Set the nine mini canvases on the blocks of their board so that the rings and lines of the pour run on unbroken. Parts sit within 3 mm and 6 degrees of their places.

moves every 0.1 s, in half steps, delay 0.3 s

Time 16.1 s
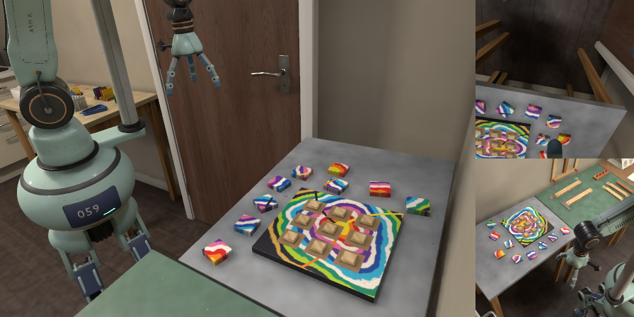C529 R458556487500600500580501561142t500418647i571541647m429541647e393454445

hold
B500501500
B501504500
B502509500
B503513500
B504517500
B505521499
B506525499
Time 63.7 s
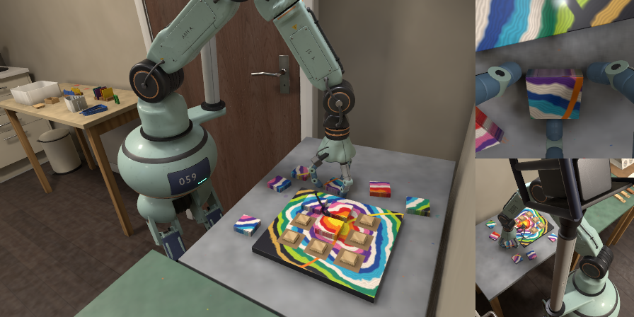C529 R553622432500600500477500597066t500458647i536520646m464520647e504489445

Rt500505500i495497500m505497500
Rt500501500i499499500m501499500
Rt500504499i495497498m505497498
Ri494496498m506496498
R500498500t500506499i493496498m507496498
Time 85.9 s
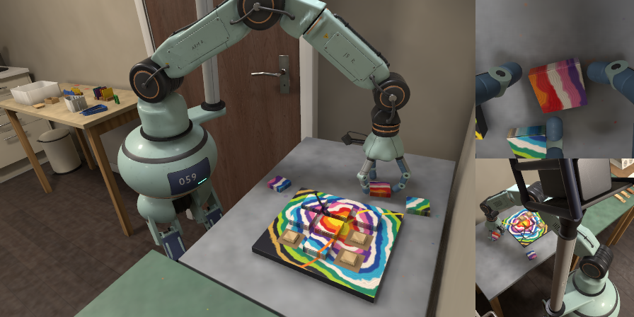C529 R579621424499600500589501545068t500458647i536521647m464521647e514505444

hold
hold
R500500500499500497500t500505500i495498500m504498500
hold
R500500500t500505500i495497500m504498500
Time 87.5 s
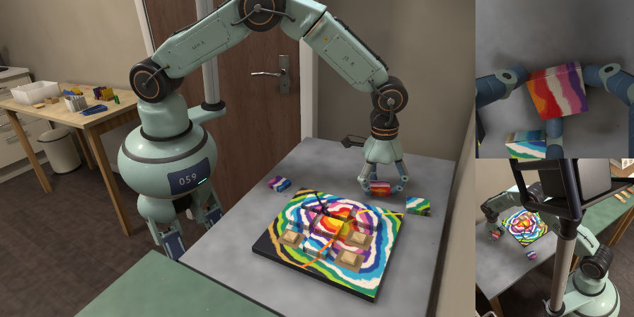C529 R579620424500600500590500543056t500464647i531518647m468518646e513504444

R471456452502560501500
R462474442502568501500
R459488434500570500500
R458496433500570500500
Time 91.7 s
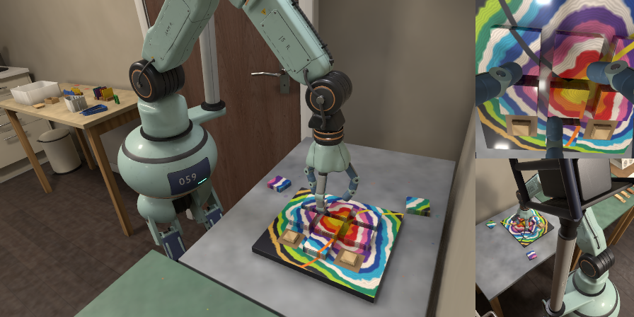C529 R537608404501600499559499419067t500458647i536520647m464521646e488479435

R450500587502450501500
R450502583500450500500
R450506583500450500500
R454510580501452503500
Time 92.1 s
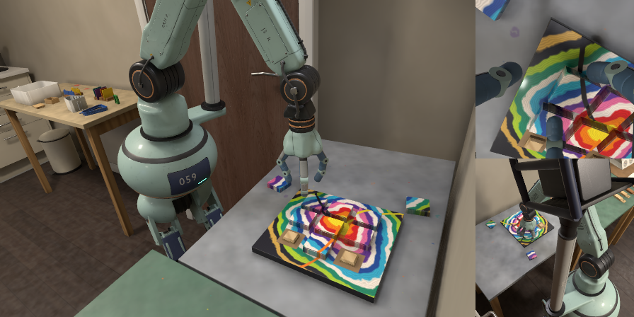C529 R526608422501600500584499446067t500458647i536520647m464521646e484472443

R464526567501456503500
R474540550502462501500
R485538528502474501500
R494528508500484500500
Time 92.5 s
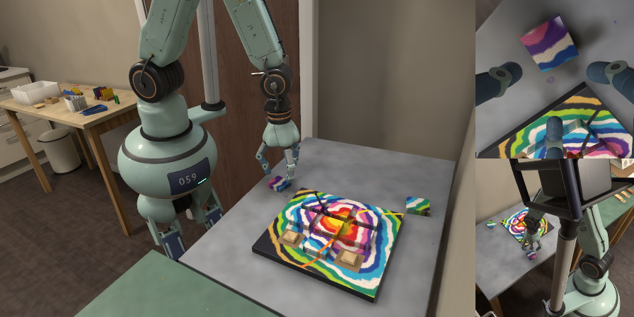C529 R516611439500600499598499480067t500458647i536520647m464521646e483468449

R497516501
hold
hold
R500512500500498500500
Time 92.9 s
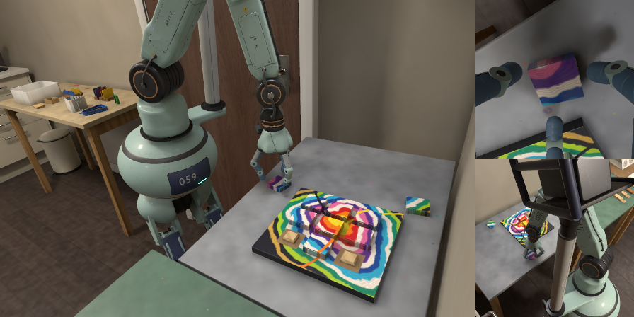C529 R514617443500600500600500494067t500458647i536520647m464521646e487472448

R498524499
R499524497
R501518498
R500510500
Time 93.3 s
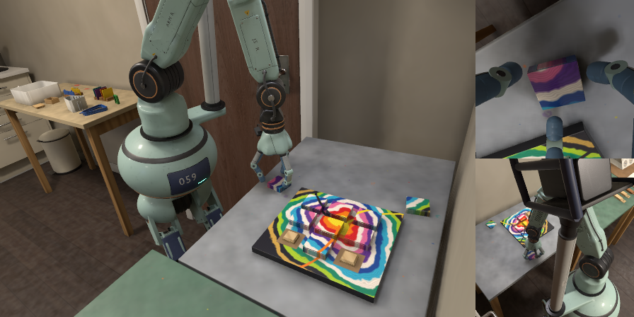C529 R514620443500600500600500495067t500458647i536520647m464521646e489474447

hold
R500500500
hold
Rt500505500i495498500m504498500
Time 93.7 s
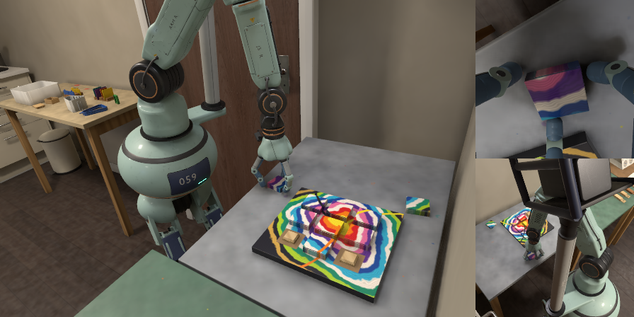C529 R514622443500600500600500495067t500458647i536520647m464521646e491475446

hold
R498500499502498501500t500505500i495498500m504498500
Rt500505500i495497500m504498500
Rt500502500i499499500m504498500
Rt500503499i496497499m503498499
hold
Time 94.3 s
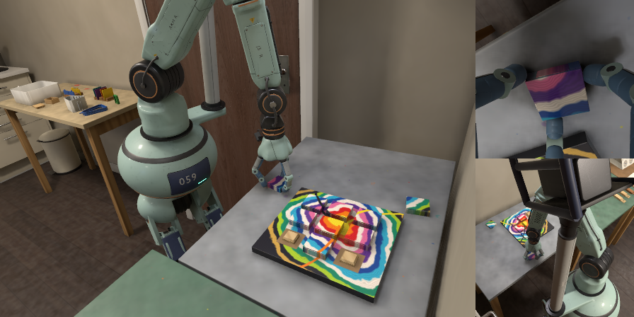C529 R513622442500600501600500496058t500463647i532519647m467519646e491476446

Ri496498499
hold
R500496500
R500490500
R501472498500504500500
R503452493500510500500
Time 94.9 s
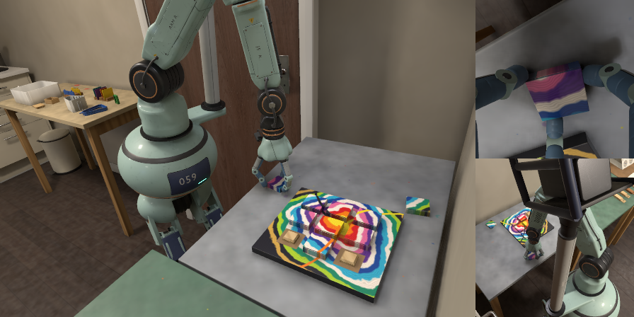C529 R513622442500600501600500496056t500464646i531518647m468518646e491475446

R511440470500520500500
R520442445500530500500
R527464424500538500500
R533486412499544502500
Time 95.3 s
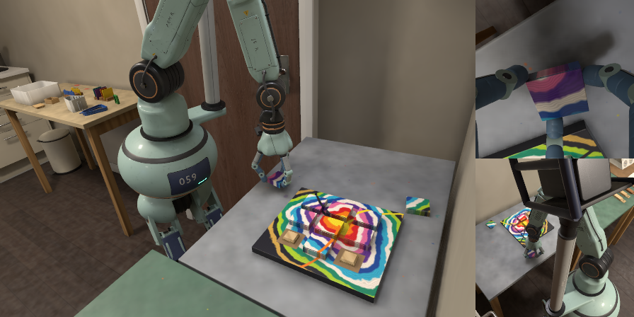C529 R514615441500600501600500491056t500464646i531518647m468518646e483469448

R536498404499546502500
R536500404500544500500
R533500405498544499500
R533500405498544499500
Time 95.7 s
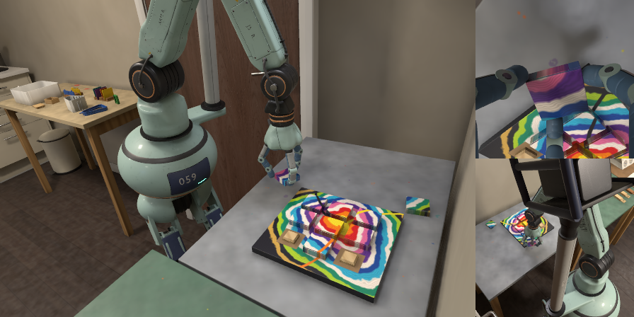C529 R520608424500600501592501462056t500464646i531518647m468518646e482471442

R532500407498544499500
R535500406500546500500
R535500406500546500500
R532500407498544499500
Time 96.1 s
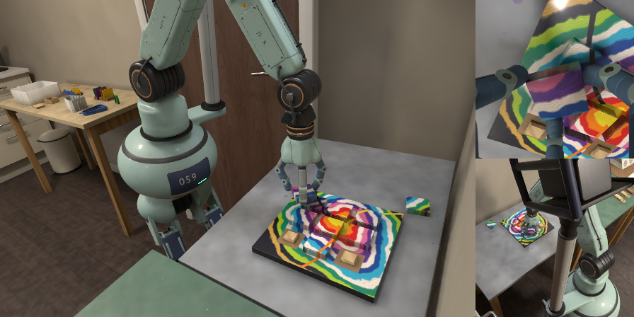C529 R528608404500600501575501434056t500464646i531518647m468518646e485478433

R532500409498542499500
R533502410498542499500
R531510420498540499500
R526516433498536499500
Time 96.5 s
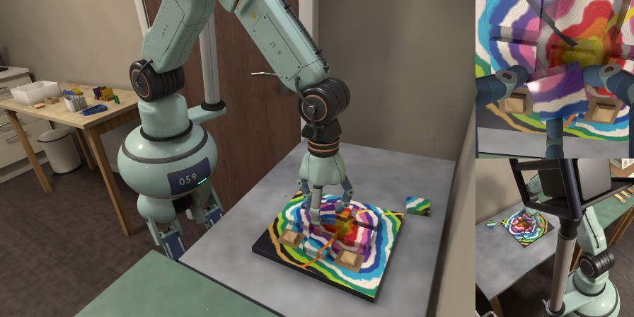C529 R535608383500600501548501412056t500464646i531518647m468518646e488487424

R514520458498524499500
R507520479498514499500
R502512495
hold
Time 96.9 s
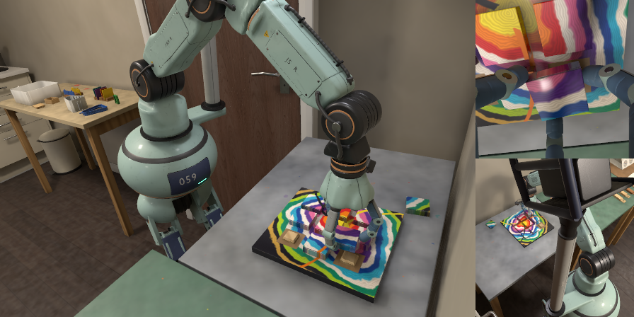C529 R541611367500600501522501402056t500464646i531518647m468518646e491498417

R500500500500500500500
R500500500
hold
R499502502
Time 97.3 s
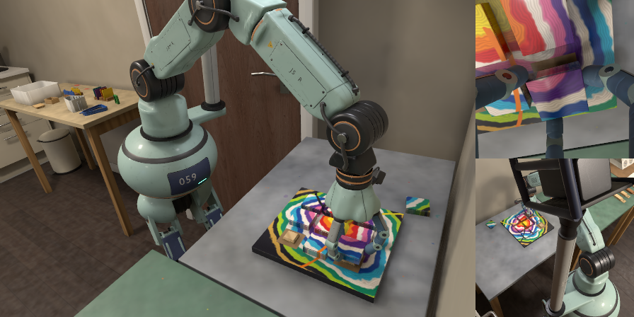C529 R542613366500600500518500402056t500464646i531518647m468518646e492500416

R499510502
R499520502
R500522500
R500518500
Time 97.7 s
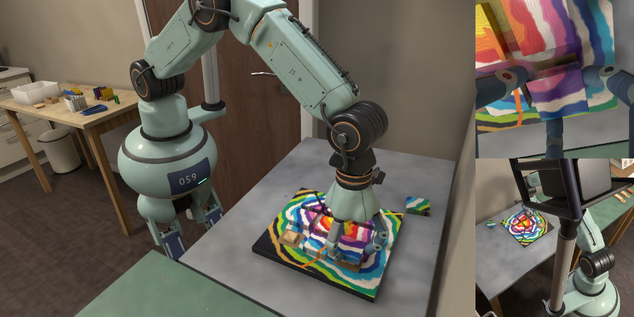C529 R541614366500600500518500402056t500464646i531518647m468518646e492500416

R500514500
R500510500
R500506500
hold
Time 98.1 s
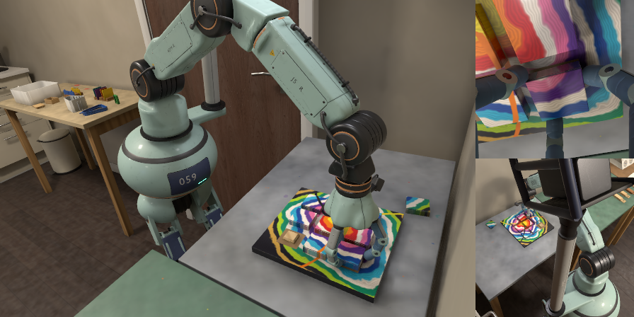C529 R541618366500600500518500402056t500464646i531518647m468518646e493502415

hold
Rt500501500i498499500m501499500
Rt500499500i500499500m500499500
Rt500498500i502501500m498501500
R500498500t500496500i504502500m496502500
R500490500t500496500i504502500m496502500
R501476503t500496500i504502500m498501500
R511460509m499501500
R528450521
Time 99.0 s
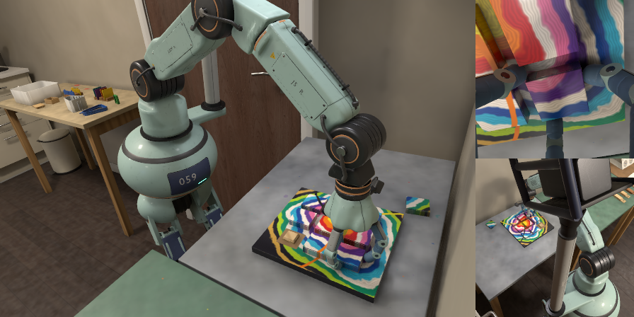C529 R541618366500600500518500402062t500461647i533520647m466520646e493502415

R551462538499496502500
R572480554500494500500m499501501
R582494561500494500500
R582500561500494500500
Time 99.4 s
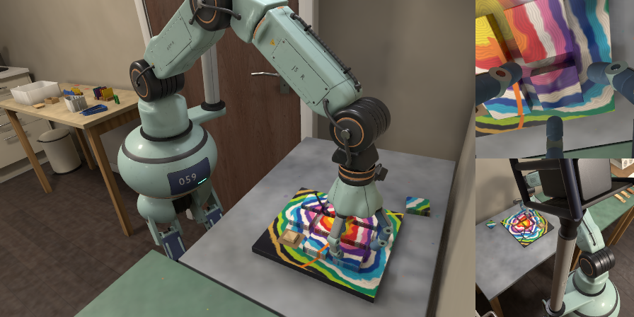C529 R545610369500600500518500402067t500458646i536521647m465521646e494498420

R583500563500492500500
R583500563500492500500
R582502563501492498500
R582502563501492498500
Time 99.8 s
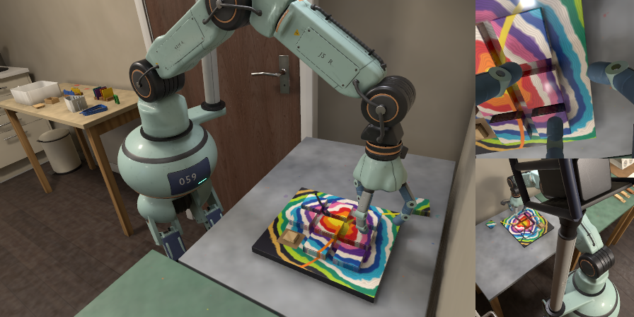C529 R563608382499600500523500403068t500458646i536521647m463521647e503503426

R581502560500494500500
R579508559500494500500
R565526551501492498500
R549542537501494498500
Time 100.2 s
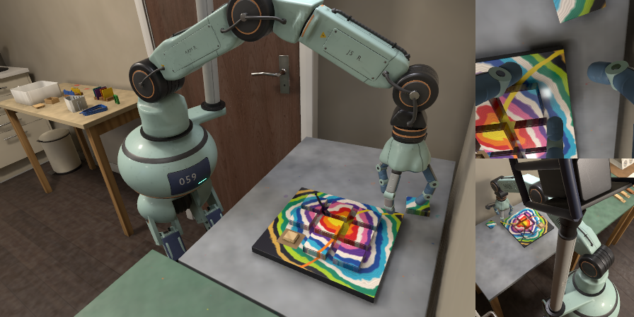C529 R581608396499600500529500404068t500458646i536521647m463521647e512512433

R527540518501496498500
R510530507
R502514501
hold
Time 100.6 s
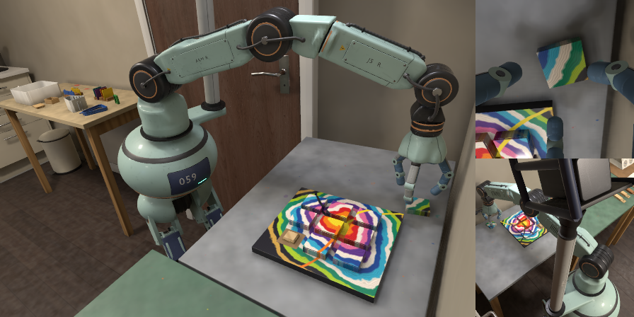C529 R594615405499600500533500406068t500458646i536521647m463521647e519524438

hold
R502514496500498500500
R502528495
R502530496
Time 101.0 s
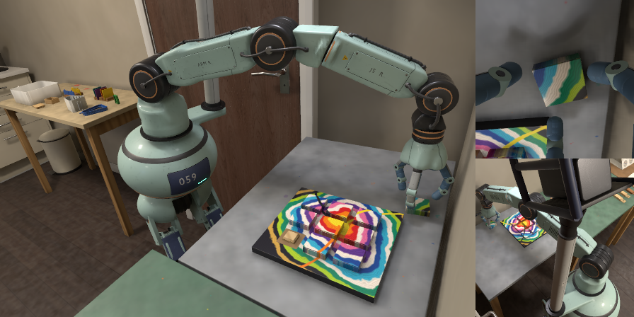C529 R594617406500600500534500406068t500458646i536521647m463521647e519525437

R501520498
R500510500
R500502500
hold
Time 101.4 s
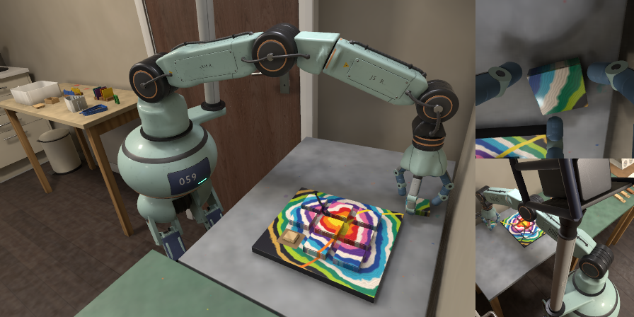C529 R595622405500600500535500406068t500458646i536521647m463521647e520530437

hold
Rt500505500i495497500m505497500
R502498501
Rt500505500m505497500
Rt500505500i495497500m505497500
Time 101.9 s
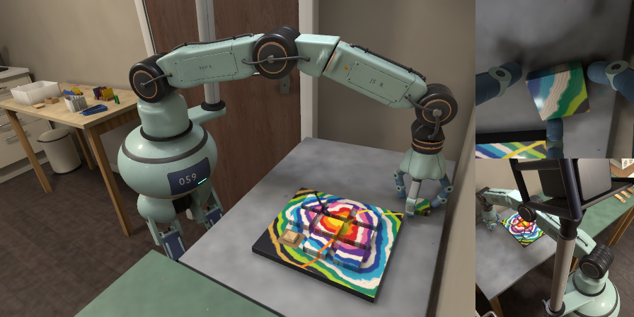C529 R595623405500600500535500406068t500458646i536521647m464521647e520530437

Rt500502500i495497500m505497500
Rt500502500i496498499m504497499
Rt500502499
Rt500503499
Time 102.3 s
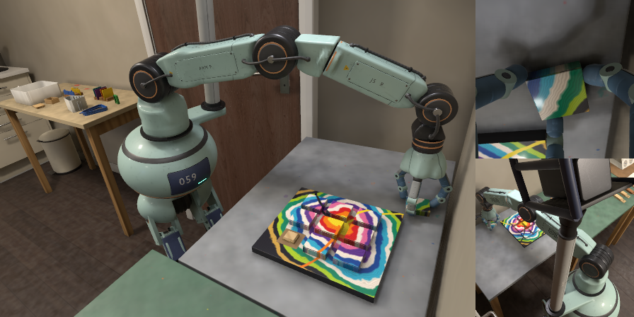C529 R595623405500600500535500406056t500463647i531518647m469518647e520530437

R500496500
R500488500500502500500i497498499
R498470499500506500500
R492454499500514500500
R468442492500526500500
R444440484500538500500
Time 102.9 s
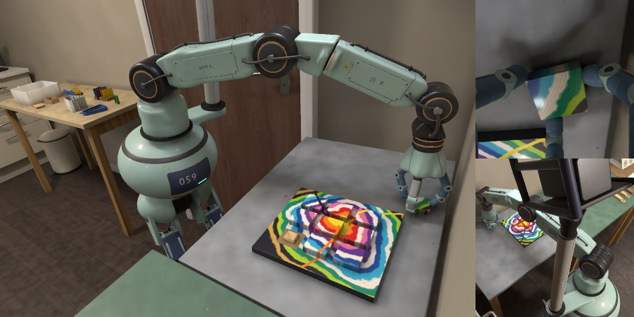C529 R595621405500600500534500406056t500463647i531518647m469518647e519528437

R424460479500548500500
R408482475502556501500
R405496473502556501500
R403500472499558502500
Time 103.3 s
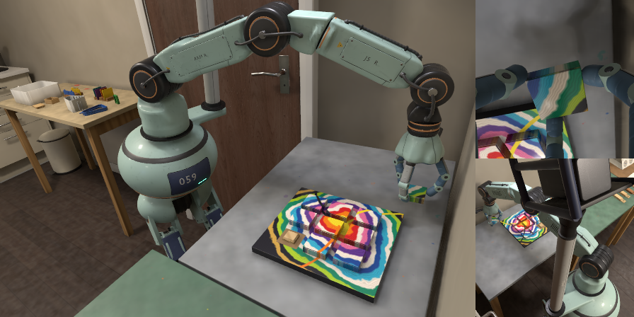C529 R586609403501600500511499401056t500463647i531518647m469518647e512509436

R405500473499558502500
R407500474502556501500
R405500473502558501500
R405500473500556500500
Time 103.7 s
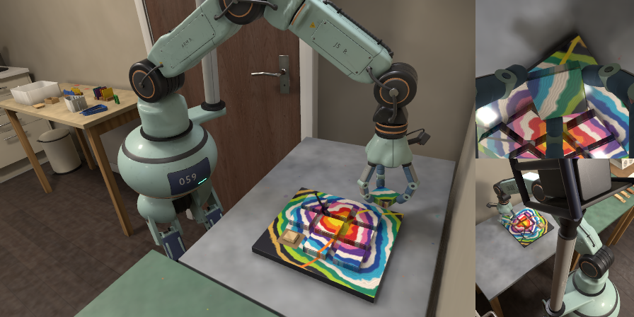C529 R566608397500600499469499405056t500463647i531518647m469518647e502495432

R405500473499556502500
R407500474501556503500
R403500472502558501500
R407502474500556500500
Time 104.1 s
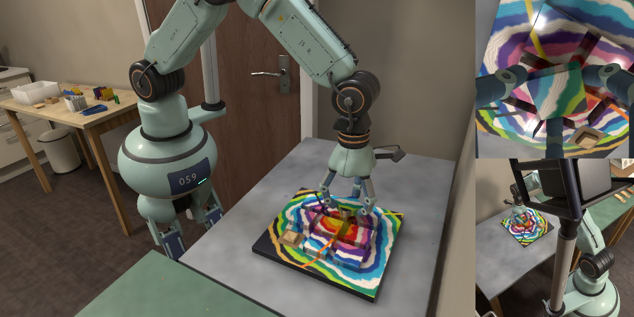C529 R545608391501600500432500427056t500463647i531518647m469518647e491486429

R417508476499552502500
R432514481499544502500
R457520488500530500500
R479520493500518500500
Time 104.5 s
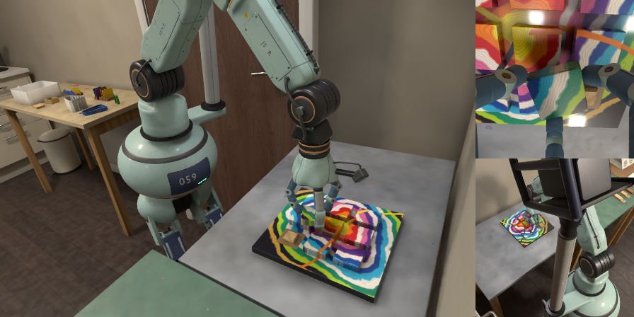C529 R524608386501600500407501462056t500463647i531518647m469518647e482481426

R493512497499508502500
hold
hold
R501512503
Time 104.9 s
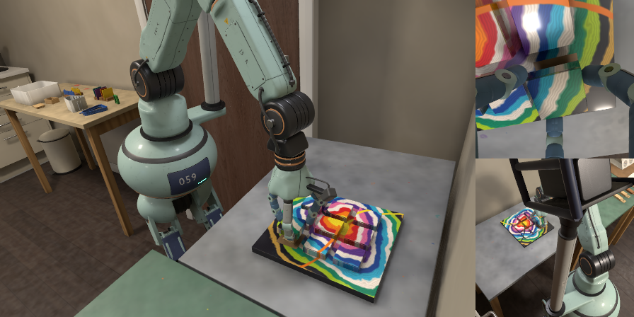C529 R516612383500600500402500482056t500463647i531518647m469518647e480481424

R501524503502500501500i498497499
R501526503
R500522500
R500514500
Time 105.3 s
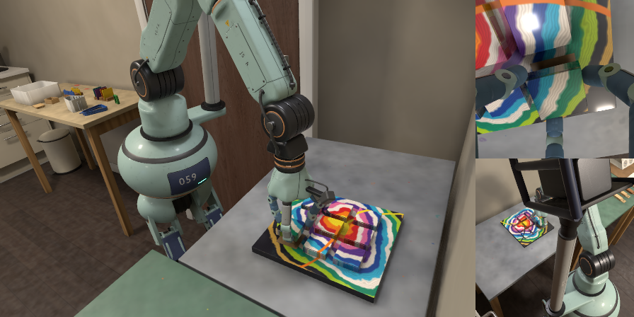C529 R516614384500600500402500482056t500463647i531518647m469518647e481483423

R500508500
R500504500
hold
R500502500501500498500
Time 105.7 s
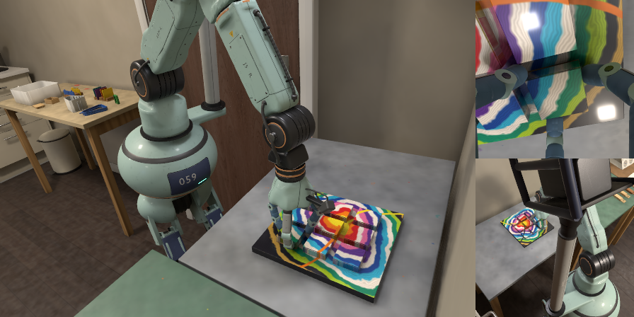C529 R516618384499600500402500482056t500463646i531517646m469518647e482485421

hold
hold
Rt500502500i498499500m502499500
R502502501499500502500t500501500i499500500m501500500
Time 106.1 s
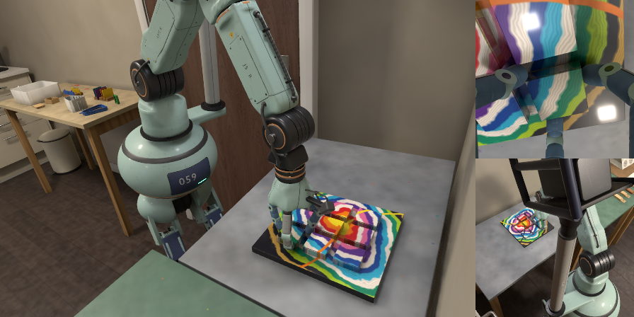C529 R516618384500600500402500482056t500464646i531517646m470518647e482485421

Rt500499500i501500500m499501500
R500500500t500496500i503501500m497501500
R500490500t500495500i505502500m495502500
R500474500t500496500i504502500
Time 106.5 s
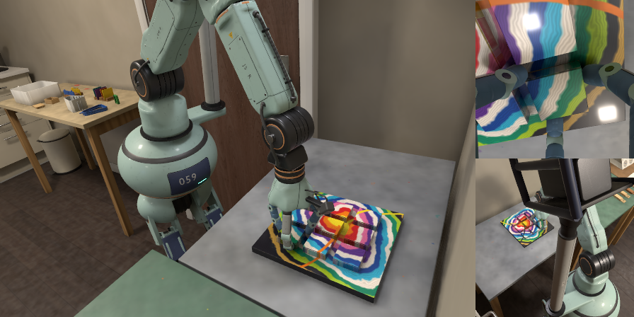C529 R516618384500600500402500482056t500463647i532518647m470518647e483485421

R500448500m496502500
R501424498i501501500
R506408496
R516396494i500501500
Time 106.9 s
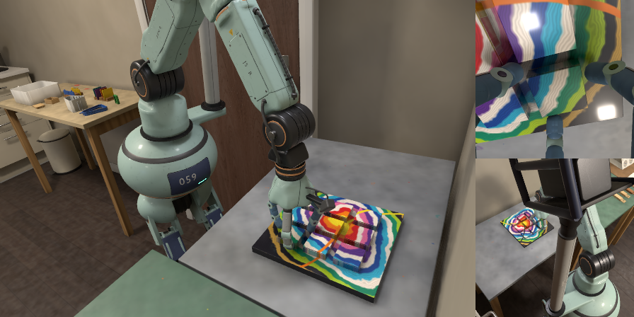C529 R516614384500600500402500482066t500459647i536520647m465520647e480481424

R535404485
R555418474
R578454462
R593482454
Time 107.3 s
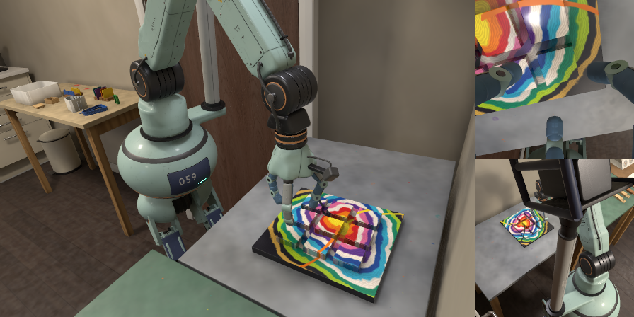C529 R519594382500600500402500482068t500458647i536520647m464521647e475473431

R589498457
R577502464
R553502475
R531500483
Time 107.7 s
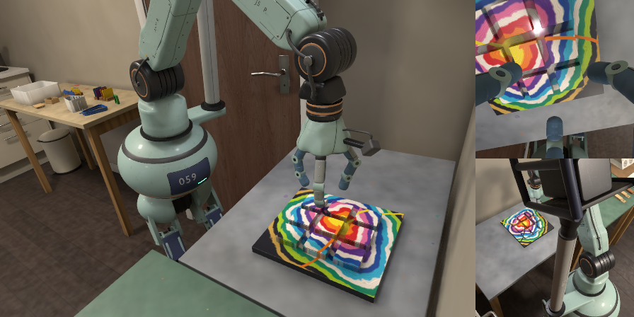C529 R536585374499600500402499482068t500458647i536521646m464521647e484482426

R515500491
hold
hold
hold
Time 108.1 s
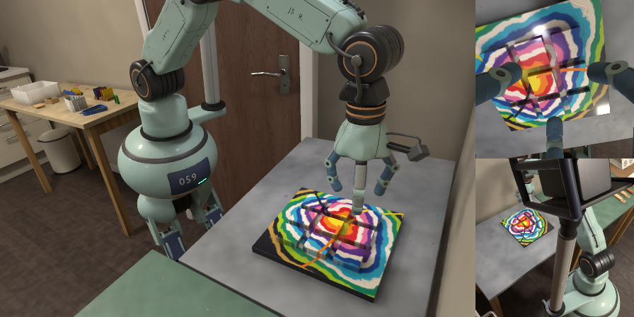C529 R546585369499600500402499482068t500458647i536521646m464521647e489488424

hold
hold
hold
hold
